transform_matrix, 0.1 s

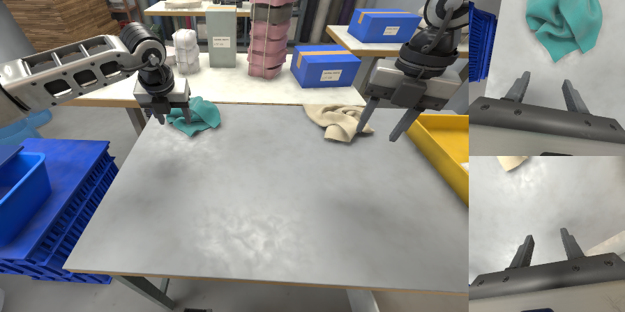R 454 -267 911, 0 0 -100, -44 -90 0, 50. L 560 186 844, 31 2 -95, 6 -100 0, 60. Base. Head 3 46. Camera 121 4 1164, 70 4 -72, 5 -100 0
right matrix: 0.897 -0.442 -0.001 0.454 -0.442 -0.897 0.001 -0.267 -0.002 -0.001 -1.000 0.911; gripper: 0.050
left matrix: 0.949 0.058 0.311 0.560 0.056 -0.998 0.017 0.186 0.312 0.002 -0.950 0.844; gripper: 0.060
base: 0.000 0.000 0.000
head: 0.051 0.800

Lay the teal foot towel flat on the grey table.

right matrix: 0.897 -0.442 -0.001 0.454 -0.442 -0.897 0.002 -0.267 -0.002 -0.001 -1.000 0.911
left matrix: 0.940 0.047 0.339 0.567 0.044 -0.999 0.015 0.182 0.339 0.001 -0.941 0.843
head: 0.049 0.800
